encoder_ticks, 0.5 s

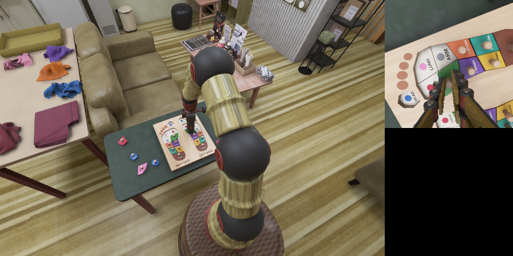R joints 15 26 38 86 0 30 -82, 577 -145 63, 0 0 -100, -92 39 0, 10. Torso joints 287. Base. Camera 41 154 967, 49 -28 -83, -50 -87 0
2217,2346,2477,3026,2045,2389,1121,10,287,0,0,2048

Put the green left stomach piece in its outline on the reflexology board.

2216,2354,2480,3023,2045,2382,1122,21,287,0,0,2048
